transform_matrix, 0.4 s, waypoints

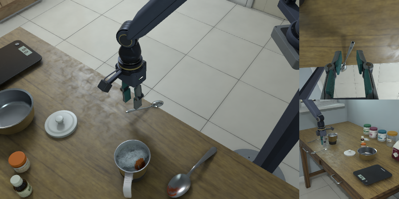R 611 15 75, 2 8 -100, 66 -75 -4, 32. Camera 634 544 718, -9 -63 -77, -99 14 0
matrix: 0.752 0.658 0.023 0.611 0.655 -0.751 0.077 0.015 0.068 -0.043 -0.997 0.075; gripper: 0.032

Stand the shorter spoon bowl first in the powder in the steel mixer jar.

matrix: 0.931 0.359 -0.060 0.604 0.358 -0.933 -0.026 0.012 -0.065 0.003 -0.998 0.054
